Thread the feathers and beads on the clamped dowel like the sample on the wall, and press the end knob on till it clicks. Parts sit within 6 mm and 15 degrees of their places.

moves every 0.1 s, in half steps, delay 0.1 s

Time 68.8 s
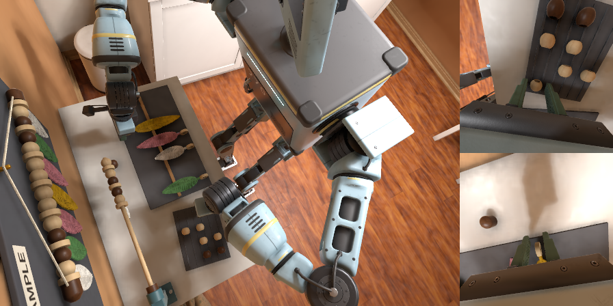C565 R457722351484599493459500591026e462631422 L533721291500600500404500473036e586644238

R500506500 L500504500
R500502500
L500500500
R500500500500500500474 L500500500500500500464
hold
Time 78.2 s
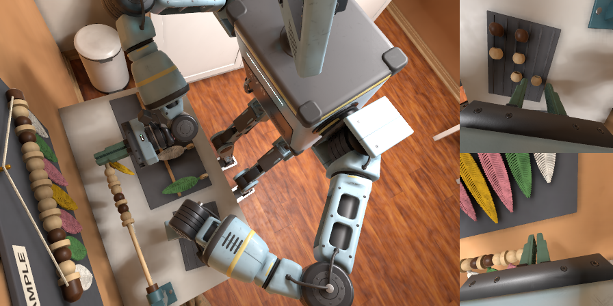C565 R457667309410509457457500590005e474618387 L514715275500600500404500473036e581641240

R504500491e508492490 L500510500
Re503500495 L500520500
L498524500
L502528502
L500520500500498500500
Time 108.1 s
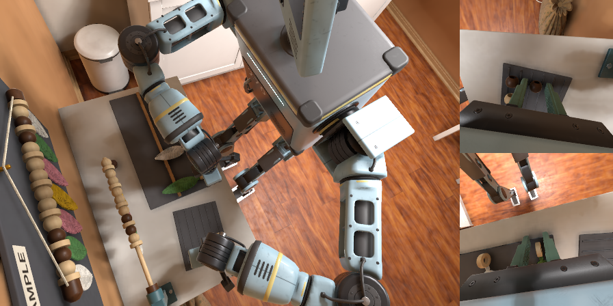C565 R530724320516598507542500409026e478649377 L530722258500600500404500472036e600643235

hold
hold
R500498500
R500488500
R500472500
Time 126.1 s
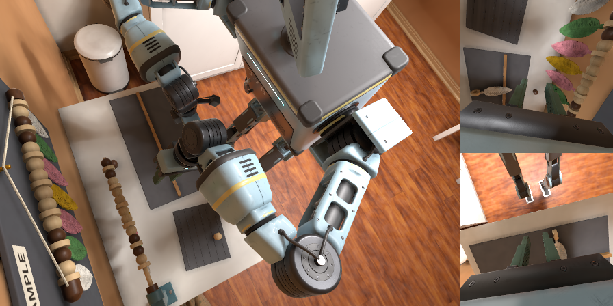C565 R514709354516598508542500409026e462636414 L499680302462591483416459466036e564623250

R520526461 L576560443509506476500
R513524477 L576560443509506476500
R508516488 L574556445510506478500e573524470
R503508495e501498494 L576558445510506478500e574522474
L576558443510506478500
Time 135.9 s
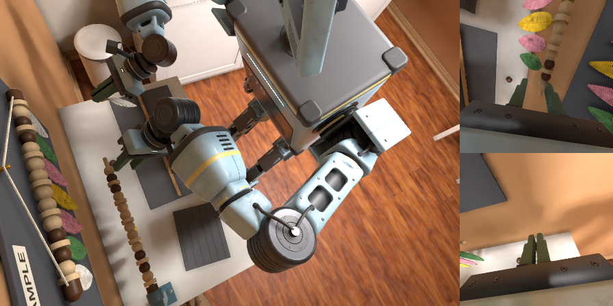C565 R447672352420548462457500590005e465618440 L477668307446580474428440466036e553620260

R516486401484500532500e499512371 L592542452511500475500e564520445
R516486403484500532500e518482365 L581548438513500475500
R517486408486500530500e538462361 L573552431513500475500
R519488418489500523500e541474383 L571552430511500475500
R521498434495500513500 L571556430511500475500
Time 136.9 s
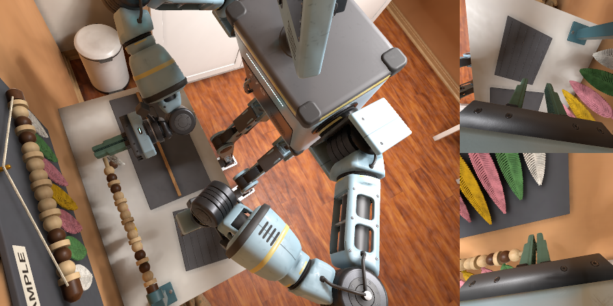C565 R456667313410509457457500590005e472617390 L519693274486599493411485458036e591632237

L545536454507500484500
L534524466504500489500
R500502500 L522516479502500491500
L510506488
L503502495
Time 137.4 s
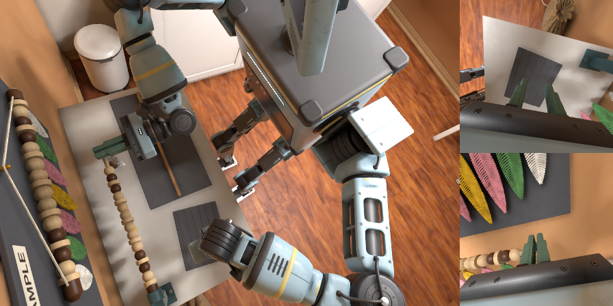C565 R456667313410509457457500590005e473617390 L529701262499600499410499457036e601636235

L500500500500500500500
hold
L500500500
hold
R501500496
R503498493
R504500491
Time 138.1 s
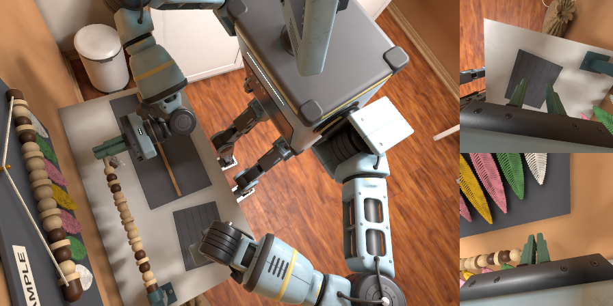C565 R456667313410509457457500590005e473617390 L530701262500600500410500457036e602636235

R506500491
R506500491
R504500491
R504500489
R504500489
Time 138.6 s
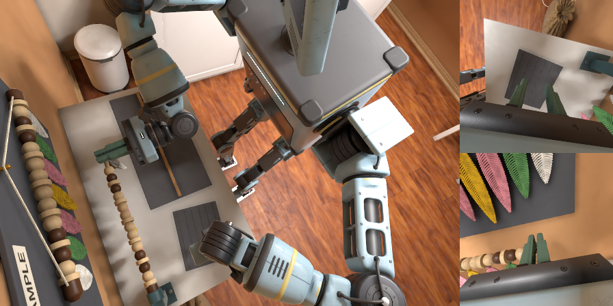C565 R457667310410509457457500590005e474617387 L530701262500600500410500457036e602636235

R504500491
R503500493
hold
hold
hold
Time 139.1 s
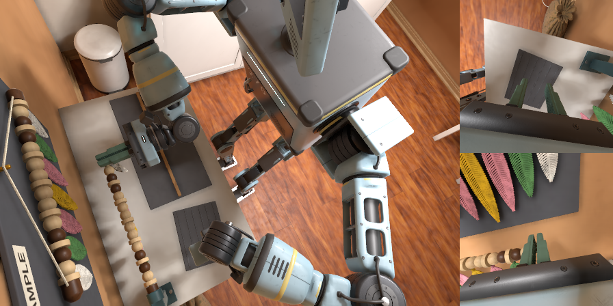C565 R458667308410509457457500590005e475617386 L530701262500600500410500457036e602636235

R500500500500500500510
R500500500500500500509
hold
hold
R505500503
R516500509e512482489
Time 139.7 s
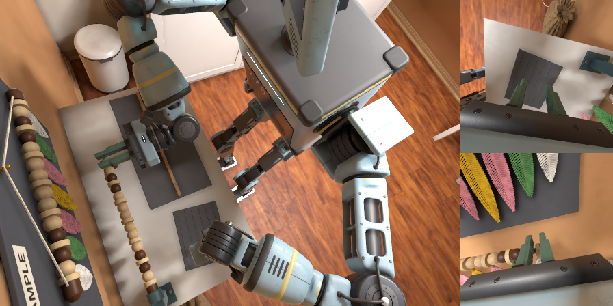C565 R458667308410509457457500590014e475617386 L530701262500600500410500457036e602636235

R528504518502500498500e514474489
R540510532505498493500
R534520544509496484524
R518528547511494477500
R506538548515492472500
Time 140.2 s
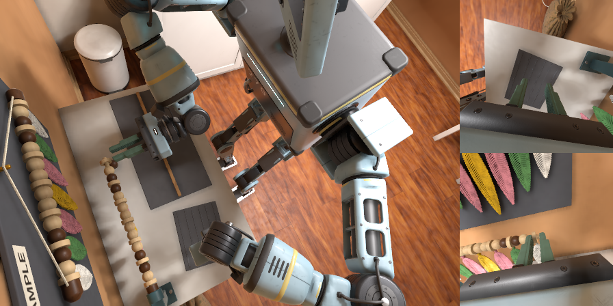C565 R466669315412516456455500589020e475613387 L530701262500600500410500457036e602636235

R502540547518490470500
R499542541518490470500
R497546535518490470500
R496550528520488471500
R494552518520486471500
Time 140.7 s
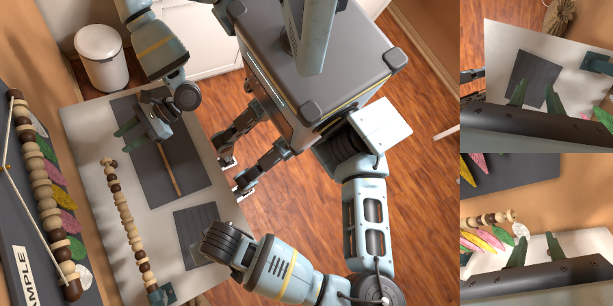C565 R466680326424546453447500585038e469612403 L530701262500600500410500457036e602636235

R490554510521488473500
R489554506521488473500
R489554504521486473500
R487554505521486473500e490518521
R486556503521486473500e489526517
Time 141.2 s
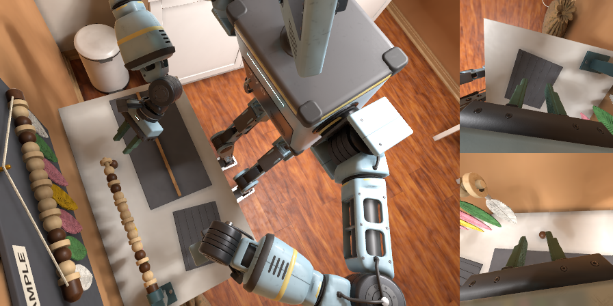C565 R463695330446572457437498578038e466614412 L530701262500600500410500457036e602636235

R484558501519488475500e492532502
R483558496514490481500e490544500
R483558489510492488500e491550494
R486546491505496495500
R490526490
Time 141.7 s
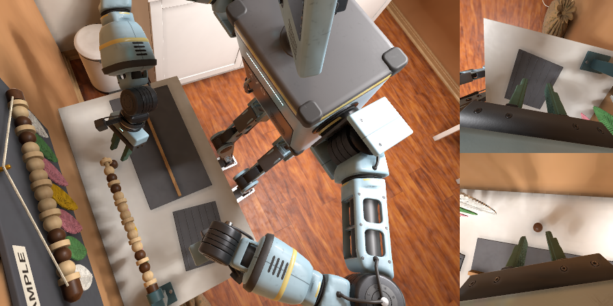C565 R459712330466588466429500571038e463625413 L530701262500600500410500457036e602636235

R495518495502500500500
hold
hold
hold
R493510497
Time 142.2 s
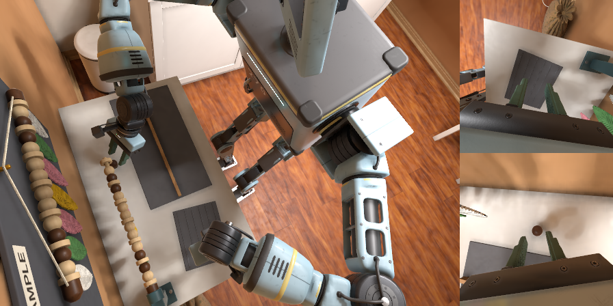C565 R457716328467588467429500570038e463627411 L530701262500600500410500457036e602636235

R488520492
R486528491
R485528489
R490524490
R492518491
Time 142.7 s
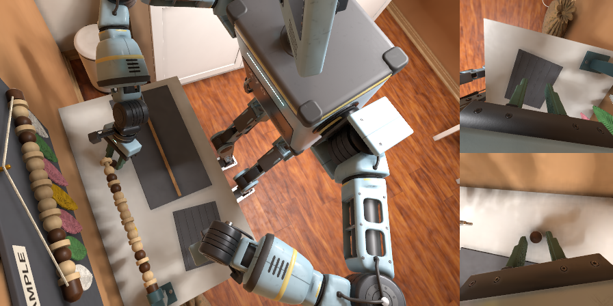C565 R454722326467588467429499570038e463631409 L530701262500600500410500457036e602636235

R495512495
R500508498
hold
hold
R498498500500500500462
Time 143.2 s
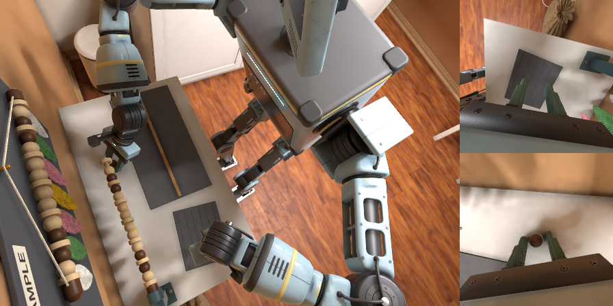C565 R453724325467588467429499570038e464634407 L530701262500600500410500457036e602636235

hold
hold
hold
R502498500
R505488505
R508474510498500498500
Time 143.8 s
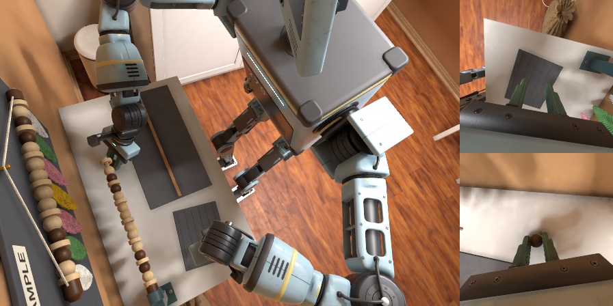C565 R453724325467588467429499570024e464633407 L530701262500600500410500457036e602636235

R515452515493502495500
R518436517490502492500
R510440510483504485500e497472552
R502454500473506481500e496490556
R499460494471506480500
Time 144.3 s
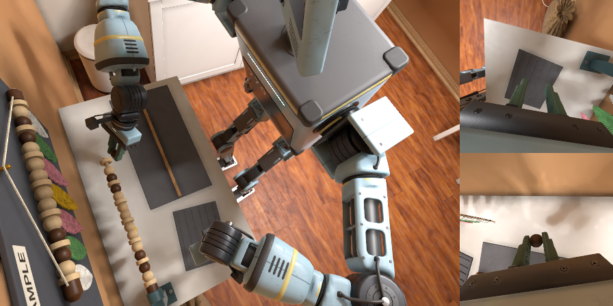C565 R456710328473586458431513571024e463627418 L530701262500600500410500457036e602636235

R497462495471506478500
R497460495469506478500
R497464497469506478500
R497462495469508478500
R497462495469506478500
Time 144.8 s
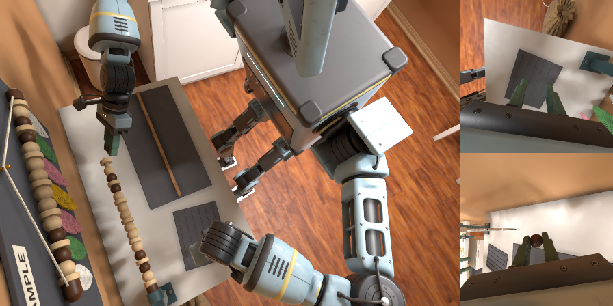C565 R456700327486575435442547566024e462629433 L530701262500600500410500457036e602636235

R497464497469506478500
R495464497469506478500
R497464497471506478500e506510527
R495462495471506478500e505506523
R495462495469508478500e505510522
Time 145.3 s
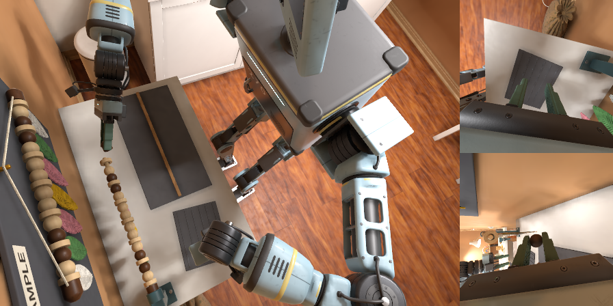C565 R455690326496555417458575552024e463634443 L530701262500600500410500457036e602636235

R495466497469508478500e504508518
R495460497469506478500e504492511
R497464497471506478500e502498508
R497462495471506478500 L500500500
R497460495469506480500
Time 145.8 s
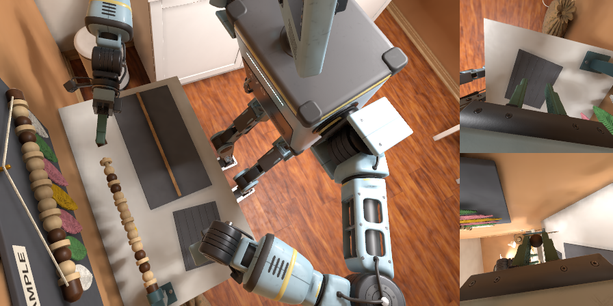C565 R454680325498529404479593529024e464634448 L530701262500600500410500457036e602636235

R500466490471506480500
R504470483473506479500
R507476476476506483500
R509484474481506488500
R508492478488504492500
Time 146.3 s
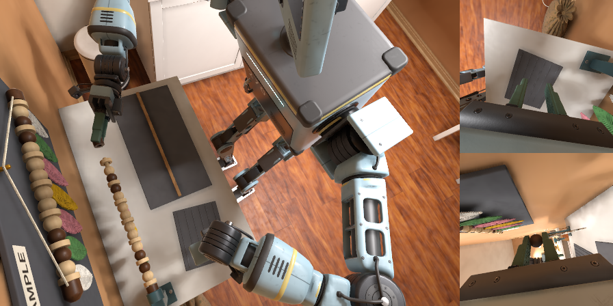C565 R455672320496505400497600505024e464642448 L530701262500600500410500457036e602636235

R507496484493502495500
hold
hold
hold
R502502498
R503506495
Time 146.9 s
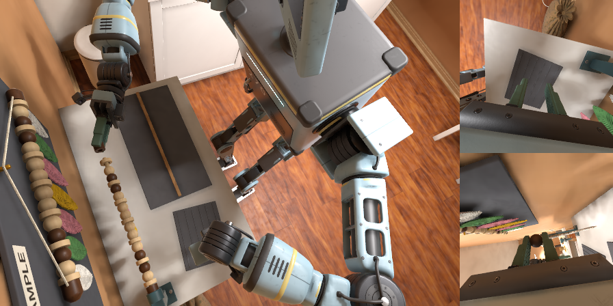C565 R456671317495500400500600500024e464645445 L530701262500600500410500457036e602636235

R505508495
R505508495
R505510495
R505508493
R505504493
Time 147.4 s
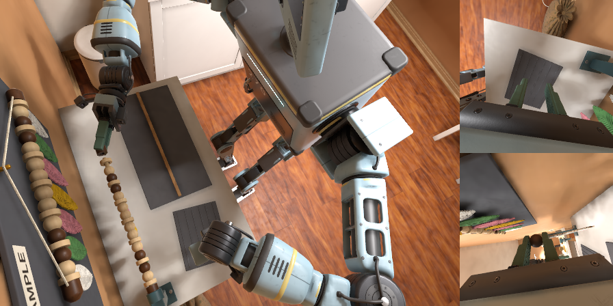C565 R458673316495500400500600500024e464646443 L530701262500600500410500457036e602636235

R504500491
R504500491
R504500491
R502500491
R503500493
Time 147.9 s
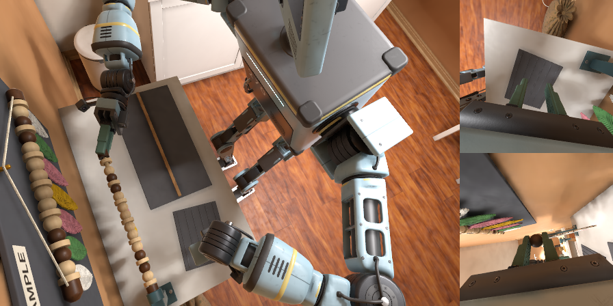C565 R459673313495500400500600500024e463647441 L530701262500600500410500457036e602636235

R503500493
R500500500
hold
hold
hold
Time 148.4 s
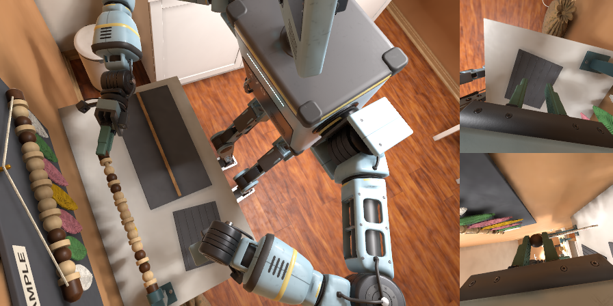C565 R459673313495500400500600500024e463647440 L530701262500600500410500457036e602636235

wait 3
R502500498
R503500495
R503500493
R503502493
R503502493
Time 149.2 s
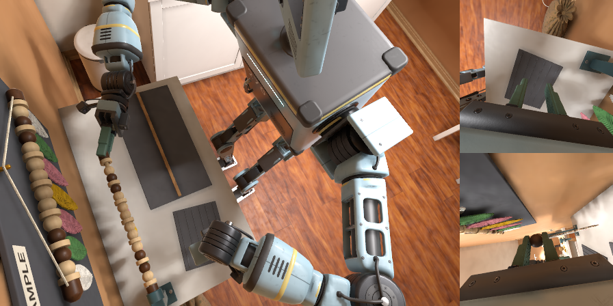C565 R459673312495500400500600500024e463647439 L530701262500600500410500457036e602636235

R503502493
R503500493
R501500494
R501500494
R503502493
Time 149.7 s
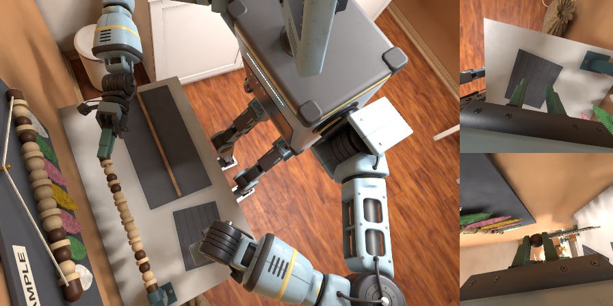C565 R460673311495500400500600500024e463647438 L530701262500600500410500457036e602636235

hold
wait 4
R505502493
R505500493
R502498491
R502500491
